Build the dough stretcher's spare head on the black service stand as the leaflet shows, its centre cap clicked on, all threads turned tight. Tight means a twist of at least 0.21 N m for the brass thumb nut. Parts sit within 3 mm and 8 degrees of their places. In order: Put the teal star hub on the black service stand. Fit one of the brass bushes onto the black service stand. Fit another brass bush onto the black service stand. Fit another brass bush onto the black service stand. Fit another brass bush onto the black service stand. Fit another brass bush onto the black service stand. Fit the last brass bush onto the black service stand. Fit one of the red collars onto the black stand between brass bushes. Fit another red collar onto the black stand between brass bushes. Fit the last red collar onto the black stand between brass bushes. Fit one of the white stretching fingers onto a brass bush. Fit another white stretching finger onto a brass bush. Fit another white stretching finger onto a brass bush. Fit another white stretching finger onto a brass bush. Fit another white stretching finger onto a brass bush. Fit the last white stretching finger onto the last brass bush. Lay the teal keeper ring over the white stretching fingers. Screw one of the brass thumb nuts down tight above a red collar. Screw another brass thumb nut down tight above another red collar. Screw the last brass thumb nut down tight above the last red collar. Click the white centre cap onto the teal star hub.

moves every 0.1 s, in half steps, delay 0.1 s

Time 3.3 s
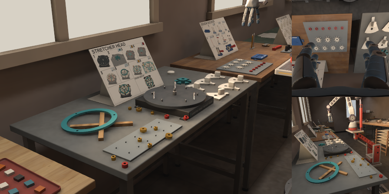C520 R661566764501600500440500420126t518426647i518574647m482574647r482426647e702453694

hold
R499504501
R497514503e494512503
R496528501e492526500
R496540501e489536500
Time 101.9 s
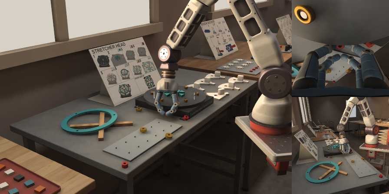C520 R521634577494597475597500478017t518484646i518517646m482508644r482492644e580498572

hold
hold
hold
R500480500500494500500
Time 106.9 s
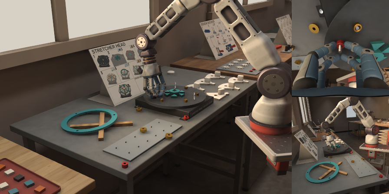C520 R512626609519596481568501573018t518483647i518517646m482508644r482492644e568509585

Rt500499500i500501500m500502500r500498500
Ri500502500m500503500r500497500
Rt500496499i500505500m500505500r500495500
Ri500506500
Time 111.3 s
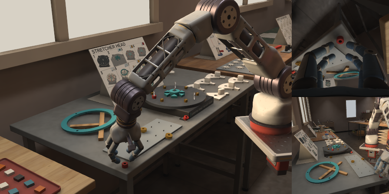C520 R481636486489593536404500470030t518477647i518523646m482522646r482478646e555527508

R500518500
R500508500
hold
hold
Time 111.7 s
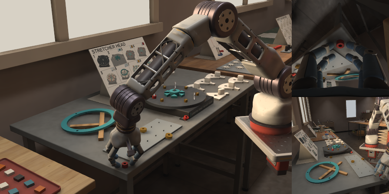C520 R481638485489593536404500471030t518477647i518523646m482522646r482478646e555528507

Rt500503500i500498500m500498500r500503500
Rt500507500i500494500m500494500r500507500
Rt500510500i500491500m500491500r500510500
Rt500505500i500491500m500496500r500505500
Rt500499500i500501500m500496500r500505500
Rt500503499i500497499r500503499
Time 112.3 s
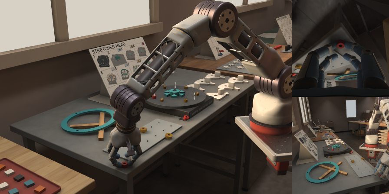C520 R481638485489593536404500471018t518484647i518517647m482515646r482486647e555528507

Rt500509497i500490496m500491497r500509496
Rt500514495i500483494m500486494r500514494
R500498500t500514494i500480492m500485493r500514493
R500492500i500480492
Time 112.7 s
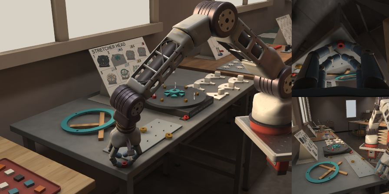C520 R481638485489593536404500471016t518486647i518517647m482507643r482495643e555528507

R500486500r500509496
R500480500t500511496i500483494m500493498r500507498
R500476500t500507498i500488496m500499500r500501500
R500476500t500506498i500490497m500500501r500500501
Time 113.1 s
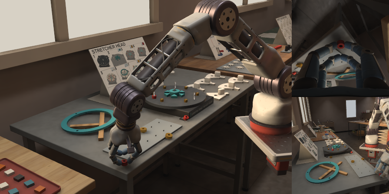C520 R481635485489593536404500471015t518486646i518517647m482507643r482495643e555526508

R500482500
Rr500501500
Rm500499499r500501499
hold
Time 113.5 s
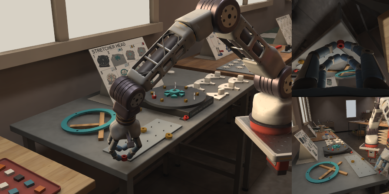C520 R481632485489593536404500471016t518485647i518517647m482508645r482494644e556525509

hold
R504492513
R510484530500498500500
R519480557500492500500
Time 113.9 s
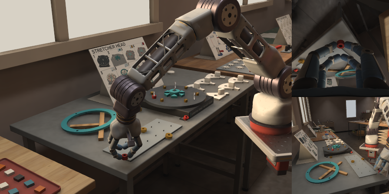C520 R482630489489593536405500470016t518485647i518517647m482508644r482494644e558522511

R528484579500488500500
R533484596500486500500
R537488606500484500500t500508497i500489496m500498499r500502499
R539488611500482500500t500507498i500490497m500499500r500501500
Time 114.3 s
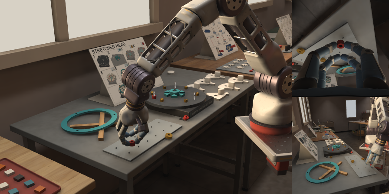C520 R489627509485593534408500460016t518485647i518517647m482508644r482494644e565510523

R539488611500482500500
R537488609500480500500
R537488609501480499500t500507497m500499499
R539488611501478499500
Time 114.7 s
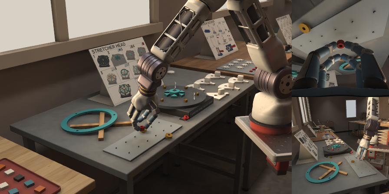C520 R496624533480593531415500447016t518485647i518517647m482508644r482494644e574500536

R539488611500478500500
R540488609501478501500
R539488608503476500500
R537486609501476499500t500508497i500488496m500497499r500503499
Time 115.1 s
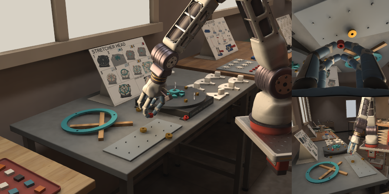C520 R504621557475593527426500432016t518485647i518517647m482508644r482494644e585494549

R536488611500476500500t500507497i500489496m500499499r500501499
R539488611500476500500
R539488611501476499500m500499500
R536488605503478500500
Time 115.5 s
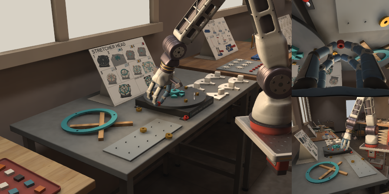C520 R511619579471593522438500421016t518485647i518517647m482508644r482494644e592491556

R533488602503478500500t500507498
R534488601501478499500t500508497i500488496m500497499r500503499
R534488601501480499500t500507498i500490497m500499500r500501500
R534488604503480500500
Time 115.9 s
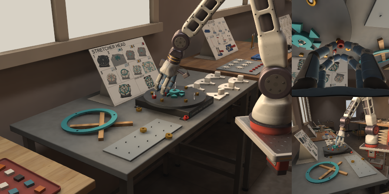C520 R518617601468593517452500412016t518485647i518517647m482508644r482494644e599490564

R536488608503478500500t500508497i500489496m500498499r500502499
R537488609501480499500t500507497i500490496m500499499r500501499
R537488609501480499500t500508497i500488496m500497499r500503499
R534490604501482499500t500506498i500490497m500499500r500501500
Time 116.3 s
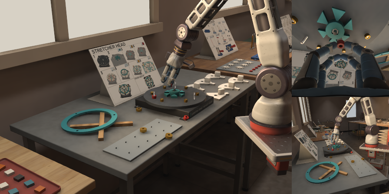C520 R526614628466593511467500406016t518485647i518517647m482508644r482494644e601491575

R532492595501486499500
R526496581501488499500i500490496
R522498565503490500500t500507497
R517504545
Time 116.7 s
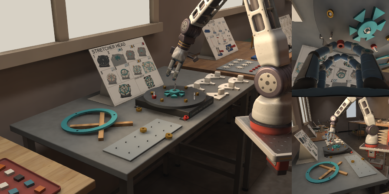C520 R532613646465593508477500403016t518485647i518517647m482508644r482494644e601493584

R511510528501498499500
R506512514
hold
hold
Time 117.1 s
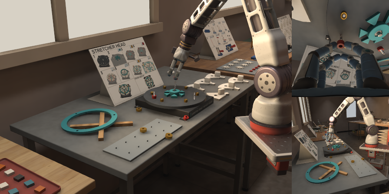C520 R534614650466594508478500403016t518485647i518517647m482508644r482494644e600494587

hold
R497502500
R496508499
R497510497
R499510499
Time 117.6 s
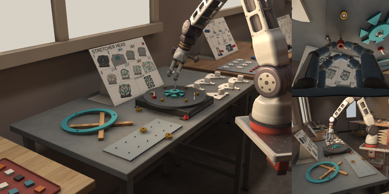C520 R533616650466593509477501403016t518485647i518517647m482508644r482494644e600495587

R500510500
R500512500
R500510500
R500510500
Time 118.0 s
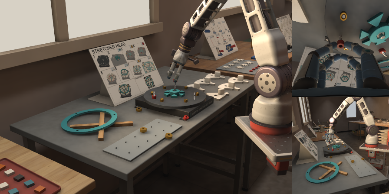C520 R533618650466593509477501403016t518485647i518517647m482508644r482494644e599495588

R500510500
R500512500
R500510500
R500510500
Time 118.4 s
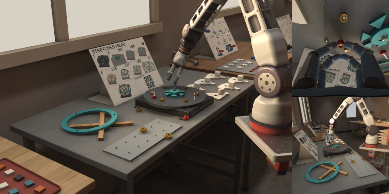C520 R533620650466593509477501403016t518485647i518517647m482508644r482494644e598496590

R500510500
R500512500
R500512500
R500510500
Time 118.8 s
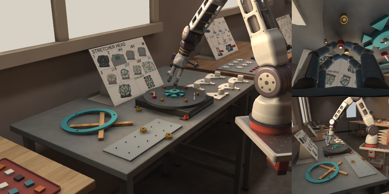C520 R533623650466593509478501403016t518485647i518517647m482508644r482494644e597497591

R500510500
R500510500
R500510500
R500510500
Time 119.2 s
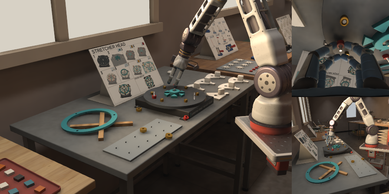C520 R533625650466593509478501403016t518485647i518517647m482508644r482494644e596498592

R500508500
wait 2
Rt500505498i500493498
Rt500501500i500498500m500499500r500501500
Rt500499500i500501500m500501500r500499500
hold
Rt500499500i500501500m500502500r500498500
Ri500501500
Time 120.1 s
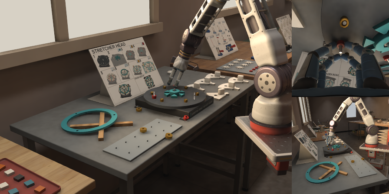C520 R533626650466593509477501403019t518483647i518518647m482509645r482492644e596498593

Rt500496500i500504500m500504500r500496500
Rt500493499i500507500m500509501r500490501
Ri500508500m500509501r500489501
Rt500497500i500507500m500507502r500491502
R500498500t500501500i500505500m500504501
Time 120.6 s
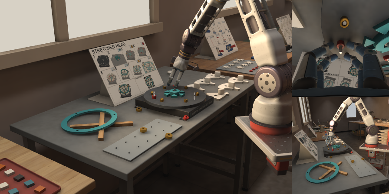C520 R533626650466593509477501403032t518477646i518524646m482518645r482483645e596498593

R500486500m500503501r500497501
R500472500i500499500
R500458500i500496500
R500452500i500495500
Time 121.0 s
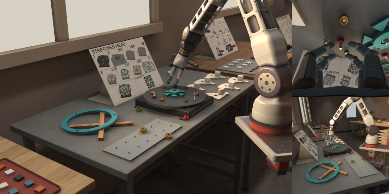C520 R533620650465593509477501403032t518478646i518526646m482521647r482479646e598496590

R500454500i500496500
R500464500i500497500
R500480500499500501500
hold
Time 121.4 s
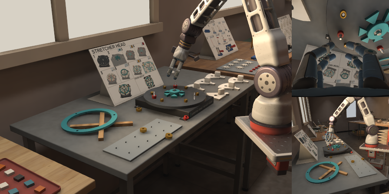C520 R533613650465593509477501403028t518478646i518522646m482521647r482479646e601494586

hold
hold
R500500497
R496500493 B499499498
R492500486500498500500 B498497497
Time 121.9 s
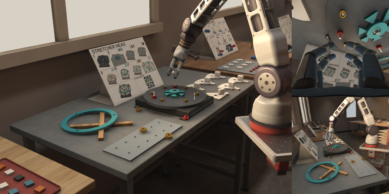C520 R533612649465593508477500403028t518478646i518522646m482521647r482479646e601494586

R486500480 B496496495
R483500474500498500500 B495495494
R480500469500496500500 B494494492
R478502463500496500500 B493493491
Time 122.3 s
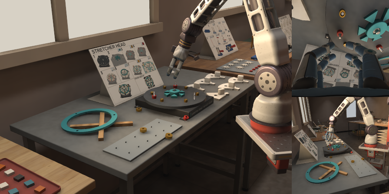C520 R533613649465593508477500403028t518478646i518522646m482521647r482479646e602493588

R475498457500496500500 B493491490
R471500453500494500500 B491491489
R471500450500494500500 B490490488
R469500446500494500500 B491489487
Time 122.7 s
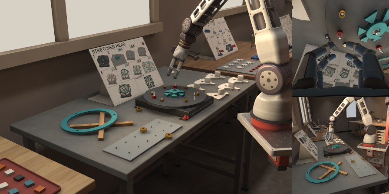C520 R533612649465593509478501402028t518478646i518522646m482521647r482479646e605492591

R465502445 B490489486
R467498440499494501500 B490488486
R465502439499494501500 B490488485
R465500439500494500500 B489488485
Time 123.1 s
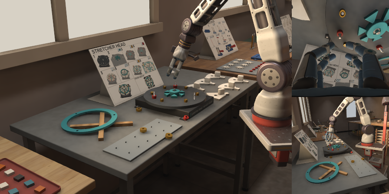C520 R533613649465593509477500403028t518478646i518522646m482521647r482479646e609491596

R465498439500494500500 B490487486
R467500440500494500500 B490487486
R468500442499494501500 B490488486
R469500443499494501500 B491488486
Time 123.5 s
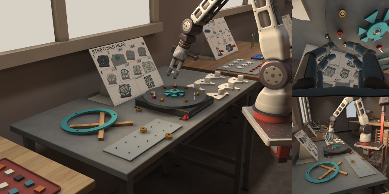C520 R533612649465593509477501403028t518478646i518522646m482521647r482479646e613491601

R471500445500494500500 B492489487
R474498450500494500500 B493490488
R475500455 B493490489
R479502459499496501500 B493491490
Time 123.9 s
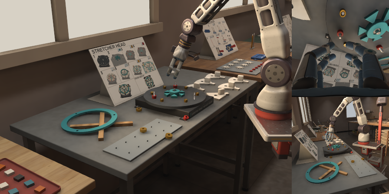C520 R533613650465593509477501403028t518478646i518522646m482521647r482479646e615490606

R482500464 B495492492
R483500469500498500500 B496493493
R487500476499498499500 B496495494
R492500483500498500500 B497496496
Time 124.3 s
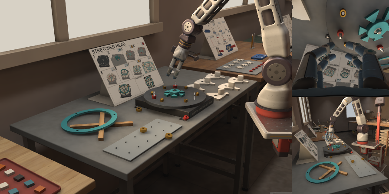C520 R533612650465593509477500403028t518478646i518522646m482521647r482479646e617490609

R493502490500498500500 B499498498
R497500494
hold
hold
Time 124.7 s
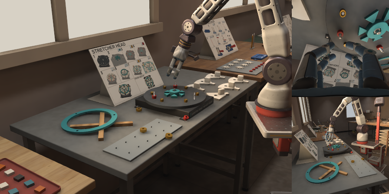C520 R533613649465593508478500403028t518478646i518522646m482521647r482479646e617490610

hold
R502502482501496499500t500498500i500502500m500502500r500498500
R502504459501488496500
R501506432501478493500m500502500r500498500
R502510411504470490500
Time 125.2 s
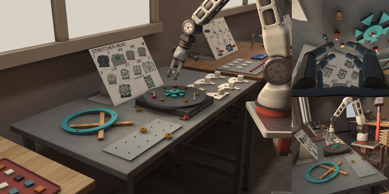C520 R533613643467594507484502401031t518477646i518523646m482523647r482477646e618490607

R504510395507462487500
R504512387507454485500
R504512387509450483500
R502512391510450485500
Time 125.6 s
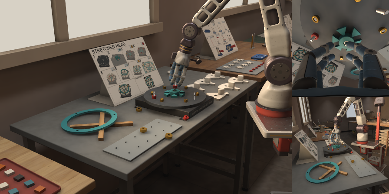C520 R535616620475597504515508401031t518476646i518523646m482523647r482477647e618489601

R504510393511450489500
R504512393511450489500
R504512390514450489500
R504514390514452492500
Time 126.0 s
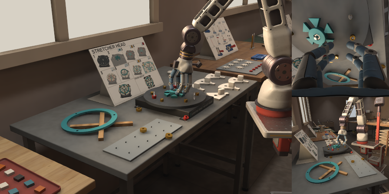C520 R536618596482598506551514415031t518476646i518523646m482523647r482477647e615490593

R505514394514456494500
R504520404511464494500
R502526422509472497500
R503532443504480499500
